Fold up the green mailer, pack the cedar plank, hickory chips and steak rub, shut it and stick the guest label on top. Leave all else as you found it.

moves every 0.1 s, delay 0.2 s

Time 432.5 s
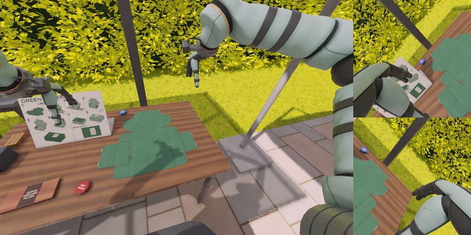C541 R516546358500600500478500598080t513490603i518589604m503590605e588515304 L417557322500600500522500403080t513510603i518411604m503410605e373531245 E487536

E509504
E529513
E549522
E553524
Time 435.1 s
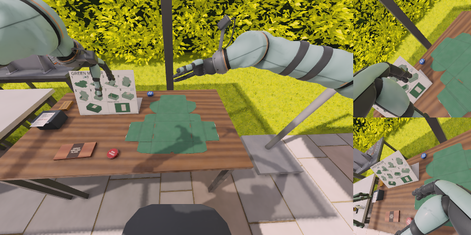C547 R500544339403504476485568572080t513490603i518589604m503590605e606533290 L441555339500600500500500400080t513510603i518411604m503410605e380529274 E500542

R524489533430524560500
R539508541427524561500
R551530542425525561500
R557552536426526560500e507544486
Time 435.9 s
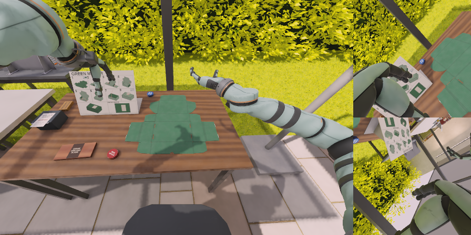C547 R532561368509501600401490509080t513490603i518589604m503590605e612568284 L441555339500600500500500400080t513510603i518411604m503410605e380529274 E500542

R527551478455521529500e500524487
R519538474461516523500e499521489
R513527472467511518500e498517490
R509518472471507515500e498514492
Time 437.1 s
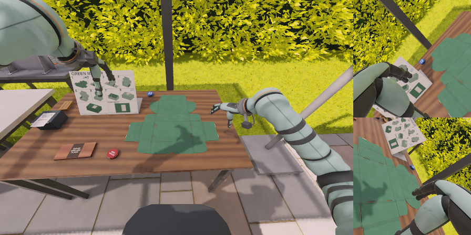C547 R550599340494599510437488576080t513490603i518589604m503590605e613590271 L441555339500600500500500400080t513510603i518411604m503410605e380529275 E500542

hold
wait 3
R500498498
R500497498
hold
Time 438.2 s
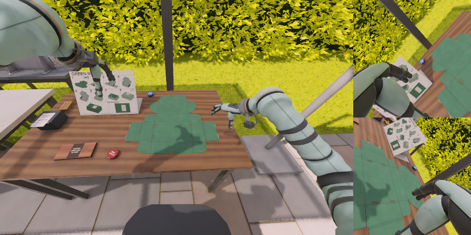C547 R550599338494599508436490576080t513490603i518589604m503590605e613590270 L441555339500600500500500400080t513510603i518411604m503410605e380529275 E500542

R497521527502505501500t500511501i500488501m500488500 L500543526504505500500t500489501i500512501m500512500
R497520527502505502500t500512500i500488500m500488500 L500543527504505499500t500488500i500512500m500512500
R497520526502505501500t500512500i500489500m500488500 L500542526504505499500t500489500i500511500m500512500
R497520525502505501500t500512500i500489500m500488500 L501542525505505500500t500489500i500511500m500512500
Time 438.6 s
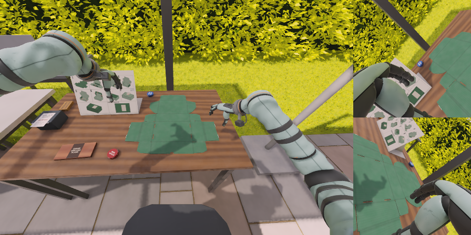C547 R549606348492599510441487580065t513500605i518578606m503579605e608595272 L441570349500600504494504400065t513500605i518422606m504422605e380537278 E500542

R498519526503505501500t500512500i500489500m500488500 L501542524505505500500t500488500i500511500m500512500
R498519526503505501500t500511500i500490500m500489500e479512507 L500542525505505499500t500489500i500510500m500511500
R497520526503505501500t500506499i500496499m500498499 L500542526505505499500t500492500i500506500m500505500
R497520527503505501500t500499500i500498500m500499500 L500543526505505500500t500497500i500504500m500503500
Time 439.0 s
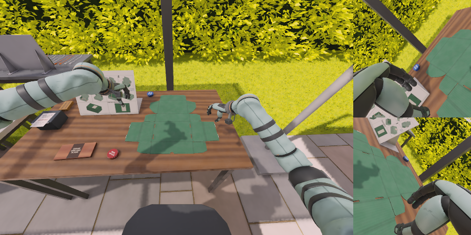C547 R549615360491599513447484583037t513514605i518564606m504564605e601599275 L441589360502600509486509401037t513486605i518436606m504436605e382549282 E500542

R498520526503505501500t500502500i500498500m500498500 L501542526505504500500t500501500
R498520526503506501500t501509498i500492498m500495499 L501542525505504499500t500496499i500505499m500503499
R498519526503506501500t500501500i500498500m500498500 L500542525505505499500t500498500i500500499m500501500
R497519526503505501500t500505500i500497500m500498500 L500542526504505499500i500499500
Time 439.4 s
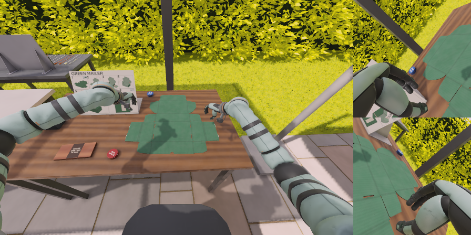C547 R548625372491598517453481586029t513518604i518559605m504560605e593602278 L441608372503599515480515403028t513482605i518442606m504441605e386562285 E500542

R497520526503505501500t499498501i500503501m500501501 L500542526504505499500
R498519526503505501500 L500542526505505499500
R498519526503505501500 L501543525505505499500
R498518524503505501500 L501539524505504499500
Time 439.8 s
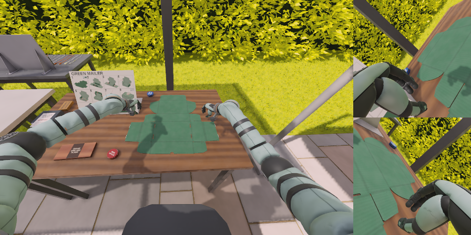C547 R546634384490597521460477589023t513522604i518557605m504558605e584602284 L441627384507598520473521406025t513480605i518441605m504442605e395574289 E500542

R499510514502503500500t500499500 L500522515
R500502504 L500505505
L500498499
hold
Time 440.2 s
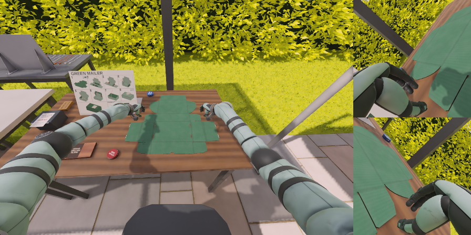C547 R546641392491597524465474590025t513520605i518558605m504559605e576599289 L442641392509597524469525408025t513480605i518441605m504441605e407581294 E500542

hold
hold
L501498498
L502496497
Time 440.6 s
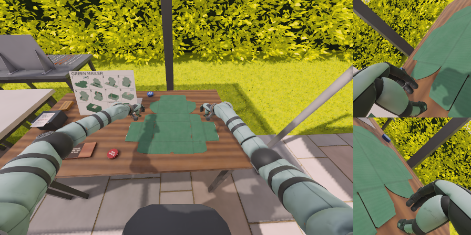C547 R546641392491597524465474590026t513520604i518558605m504559605e576599290 L441641392509597524469526409025t513480605i518441605m504441605e407581295 E500542

hold
hold
R500498498
hold
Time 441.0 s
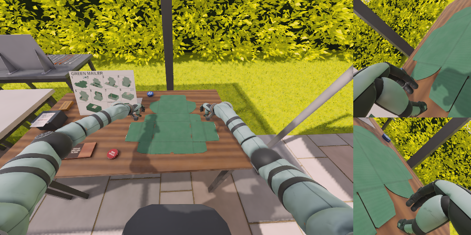C547 R546641392491597524465474590026t513520604i518558605m504559605e576599290 L442640392509597524469526409025t513480605i518441605m504441605e407581295 E500542

R499505500 L501505500
R498518503 L501518502
R498525504 L502525503
R499520502 L502521501
R498511497 L503511497
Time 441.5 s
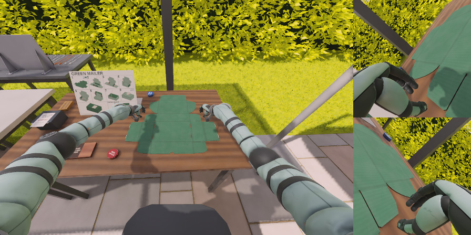C547 R545645393491597524465474590026t513520604i518558605m504559605e574598291 L442645393509597524469526409025t513480605i518441605m504441605e410582296 E500542

R494503492 L506502492e500497501
R495498487 L510498486e491495499
R502498481 L511498480e484501492
R508498478 L511499475e482509486
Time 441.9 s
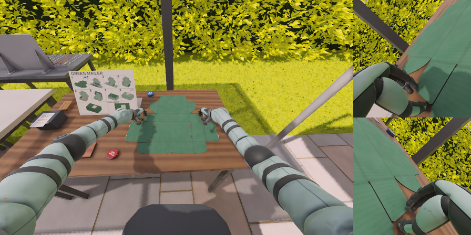C547 R544652393491597524465474590026t513520604i518558605m504559605e571598291 L443651392509597524469526409025t513480605i518441605m504441605e414585296 E500542

R511498477 L512498475e484513484
R511498476 L511498476t500502500
R511499477 L511499476
R511499478 L510498476t501503500
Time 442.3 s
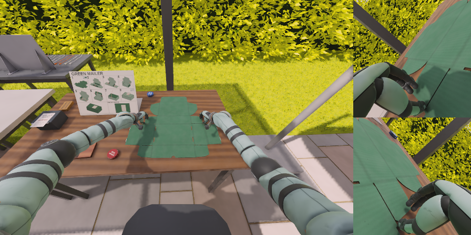C547 R546651385491597524465474590025t513521604i518558605m504559605e578606283 L448651384509597524469526409024t512478604i518441605m504441605e406588291 E500542

R511499477 L510498476
R511499477t500498500 L511499477
R511499478 L511499477
R510499478t500497501 L511499476
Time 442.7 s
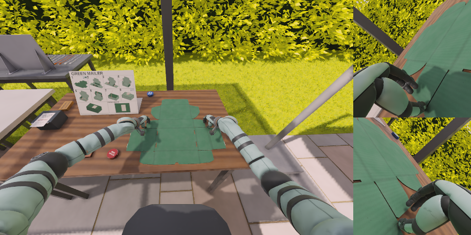C547 R551651375491597524465474590024t513522604i518558605m504559605e585611273 L452651374509597524469526409025t513480604i518441605m504441605e401593283 E500542

R510499478 L510499477
R510500478 L510499478
R510500480 L509499479
R510501486t499496500 L506500484
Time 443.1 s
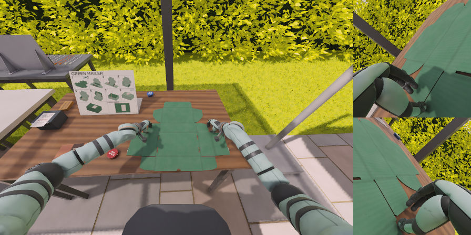C547 R555651366491597524465474590025t513521605i518558605m504559605e590614265 L457651364509597524469526409026t513480604i518441605m504441605e399598277 E500542

R509502495 L499502494
R507503501t498495500 L495503501
Lt498501501
Rt498495501
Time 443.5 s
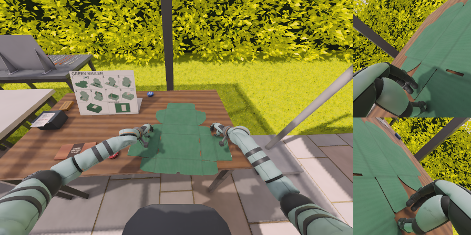C547 R559652360491597524465474590024t513522604i518558605m504559605e594615260 L459651359509597524469526409025t514480604i518441605m504441605e398601273 E500542

Lt495502501
Rt497495501 Lt494502501
L499500501
Rt497495500 L499493501t493503500
Rt497494500 L498489506t494503500
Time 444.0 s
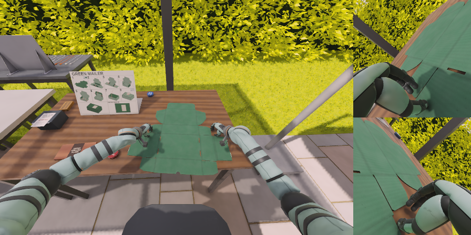C547 R560652361491597524465474590025t514521604i518558605m504559605e595614261 L458651359509597524469525408025t516479605i518441605m504441605e397600274 E500542

R501501500 L496491515t499501500
Rt497495501 L494495521t502499500
L494498524
L495502520t502499499
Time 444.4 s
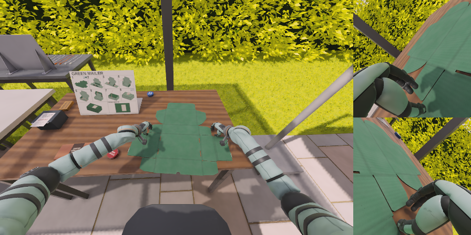C547 R560652361491597524465474590026t513520604i518558605m504559605e595614260 L457648362509597524469525408027t510481605i518441605m504441605e398598276 E500542

Rt496496501 L498507509
L502508500
Rt496496500 L506504493e502503498
L507500489
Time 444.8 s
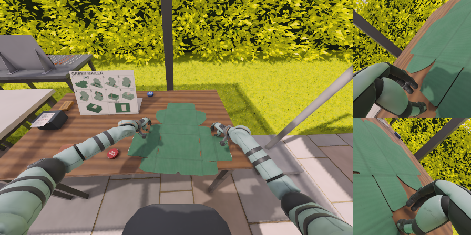C547 R560652361491597524465474590026t513520605i518558605m504559605e595614260 L455650370509597524469526409025t512480604i518441605m504441605e401596281 E500542

L506498486
Rt496496500 L504499485
L503499485
L503499485t501501501
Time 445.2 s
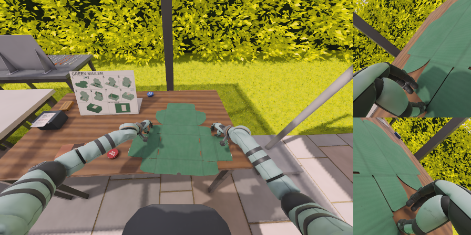C547 R560652361491597524465474590026t513520604i518558605m504559605e595614260 L457652366509597524469526409025t512480604i518441605m504441605e400598279 E500542

L503499484
L501500488t501502501
L496501497
L494502502
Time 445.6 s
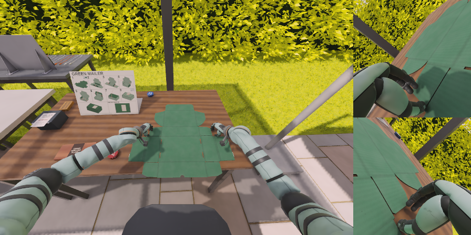C547 R560652361491597524465474590026t513520604i518558605m504559605e595614260 L458651360509597524469526409024t512478604i518441605m504441605e398601274 E500542

Lt500504501
hold
Lt498505500
Rt497496501
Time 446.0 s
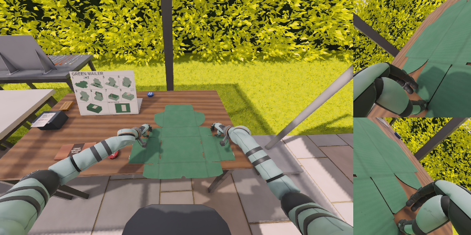C547 R560652361491597524465474590026t512520604i518558605m504559605e595614260 L457652359509597524469526409024t515478605i518441605m504441605e397600274 E500542

R500498501 L502492499500502501500t497510500i500496500m500496500
R499493504 L507474497500505501500t497517500i500490500m500490500
R499488506500499500500t500501500i500499500m500499500 L517464493498512502500t499516500i500486500m500485500
R499486505500496500500t503509498i500496499m500497499 L533471484496523504500t500515500i500483500m500483500
R498488503500492500500t504517496i500491498m500494498 L544478477495530505500t501514500i500483500m500483500
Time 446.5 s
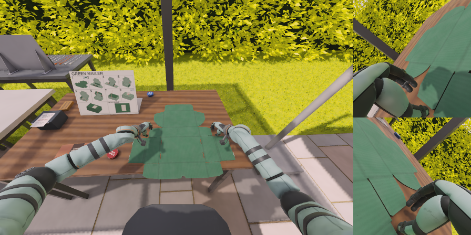C547 R560650362491597524465474590029t510517605i518558605m504559605e595614260 L459645358509597523463525410042t512490605i518435606m504435605e395597274 E500542

R498492502500487500500t502503500i500499500m500499500 L547481475495532505500t501514499i500485499m500483500
R499495501500484500500t501505499i500498500m500499500 L548482475495533505500
R499496501500482500500t500494502i500503501m500501501 L549481476494533505500i500495499
R499497500500481500500 L547484478494531504500
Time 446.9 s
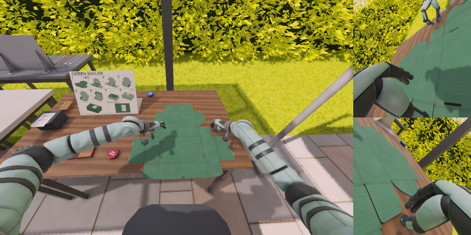C547 R559647363488597522452475584014t513527603i518553604m504555605e598609265 L477636349509599513427515433080t513507604i518414605m503414606e395584285 E500542

R498497500500480500500 L544492481495528504500
R498496500500480500500 L538503487497523504500
R497496499500480500500 L530517494498515502500
R497496499499481500500 L524528500499510501500
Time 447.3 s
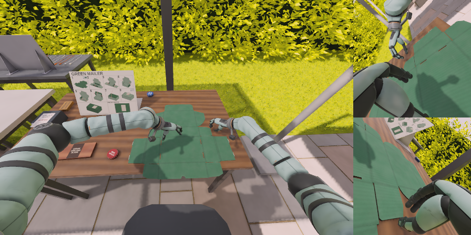C547 R558646364482597518430475567019t513523605i518555605m503556605e600604271 L496632340505600502405505470080t513510603i518412605m503410606e407574298 E500542

R497496500499481500500 L521532502500508502500
R497496500500484500500 L517526502500506502500
R498497499500492500500 L508512500
L502502499
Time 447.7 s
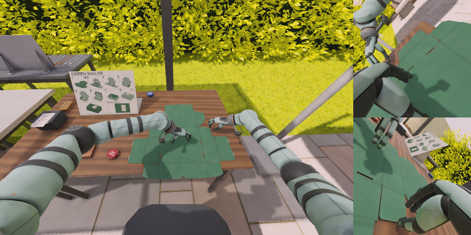C547 R557645364478597511414475544020t513523605i518555605m503556605e596600278 L507645340502600500401502486080t513510603i518412605m503410606e422581301 E500542

R499498498
hold
hold
hold
